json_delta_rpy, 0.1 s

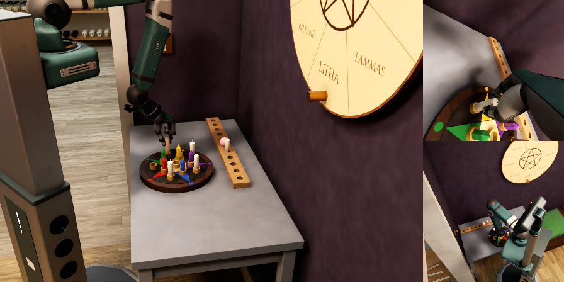R 391 -92 90, -5 -15 -99, 100 -7 -3, 5, tips 16 32 124, 17 59 126, 7 45 63. Base. Camera -519 -1061 782, 68 57 -46, 64 -77 1

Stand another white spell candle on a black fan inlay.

{"arm": {"position": {"x": -0.4, "y": 0.5, "z": -2.5}, "grip": 0.00, "thumb": {"thumb_x": -0.8, "thumb_y": -6.5, "thumb_z": 2.5}, "index": {"index_x": -1.2, "index_y": 6.5, "index_z": 3.0}}}
